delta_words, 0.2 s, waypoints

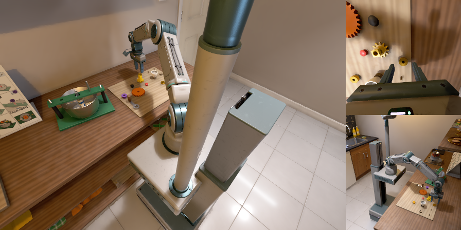R -208 615 1000, 0 100 1, -73 -1 68, 49. Base. Camera 678, 4 74 68, 100 -6 0

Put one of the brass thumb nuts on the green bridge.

R down 21 tipnear 1 ccw 1 B500500500
